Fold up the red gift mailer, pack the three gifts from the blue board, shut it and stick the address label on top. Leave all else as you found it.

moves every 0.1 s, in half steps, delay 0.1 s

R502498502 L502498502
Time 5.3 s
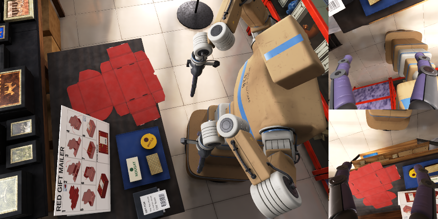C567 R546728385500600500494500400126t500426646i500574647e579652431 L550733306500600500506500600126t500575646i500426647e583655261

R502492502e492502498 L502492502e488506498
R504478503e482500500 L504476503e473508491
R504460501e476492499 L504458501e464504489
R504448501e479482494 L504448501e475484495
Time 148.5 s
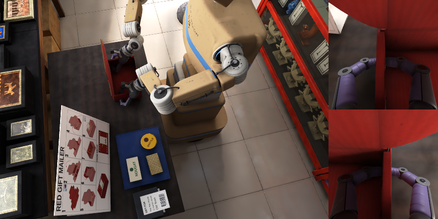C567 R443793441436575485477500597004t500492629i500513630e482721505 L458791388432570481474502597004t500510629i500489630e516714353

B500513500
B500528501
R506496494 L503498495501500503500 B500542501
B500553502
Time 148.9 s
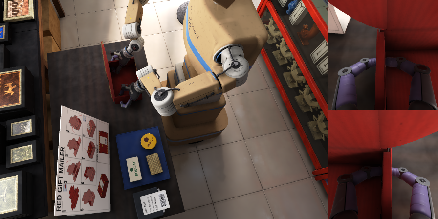C567 R443793436436575485477500597004t500492629i500513630e484721499 L459791384432570480474502597004t500510629i500489630e517714348

B500555502
B500552502
B500542501
B500528501
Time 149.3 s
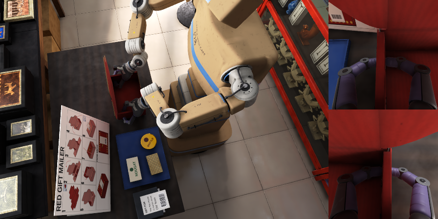C567 R449793413436575485477499597004t500492629i500513630e488721478 L464791361432570480474501596004t500510629i500489630e522714327

B500512500
hold
hold
hold
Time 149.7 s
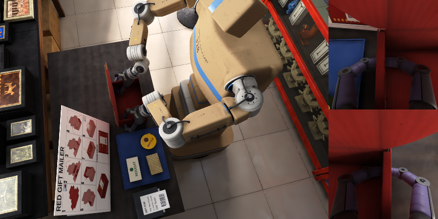C567 R451793406436575485477500597004t500492629i500513630e490721471 L466791354432570480474502596004t500510629i500489630e524714320

hold
R503496499500500500500 L503496499500500500500
R502498501t500503498i500494497 L502498501t500497498i500506497
R502502501t500501500i500499500 L502502501t500499500i500501500
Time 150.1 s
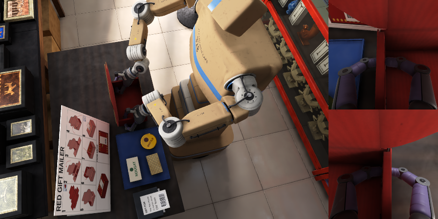C567 R450793407436575485477500597004t500492629i500513630e490721471 L466791355432571480474502596004t500510629i500489630e524714320

Rt500498500i500502500 Lt500502500i500498500
Rt500496500i500504500 Lt500505500i500496500
Rt500489501i500508500 Lt500511501i500490499
Rt500489501i500508500 Lt500514501i500485500
